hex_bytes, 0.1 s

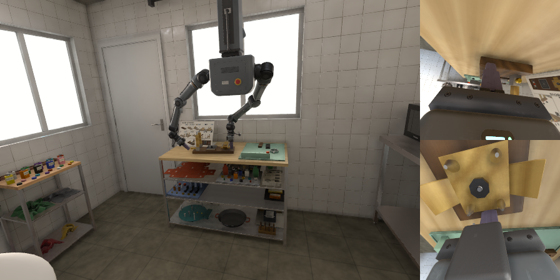R 174 612 2024, 0 100 0, 18 0 98, 0. L -257 602 2048, 70 71 -12, 18 0 98, 0. Base. Camera 655, -2 25 97, 100 7 0

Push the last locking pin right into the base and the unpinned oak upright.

800800800800800800FFF7EC806825800800800FFA800800800
